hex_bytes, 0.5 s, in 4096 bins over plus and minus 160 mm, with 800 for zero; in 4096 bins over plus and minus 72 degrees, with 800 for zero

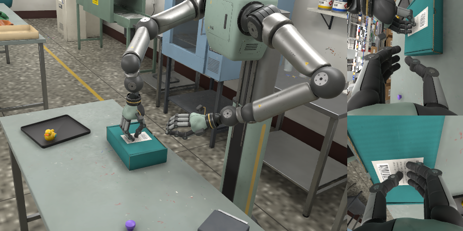R -116 721 1319, 2 100 2, -88 2 -47, 7, tips 0 -13 145, 23 11 146, 0 11 146, -23 12 146. L 42 640 1220, -88 43 18, 46 85 24, 10, tips 0 8 144, 23 -18 147, 0 -20 146, -23 -18 147. Base. Camera 805, 3 42 90, 100 -8 0

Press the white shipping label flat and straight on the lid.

80766074E800800800EFA8008008008008008008008008008008008007FF800801800800800EBC800800800800800800800800800800800800800800800
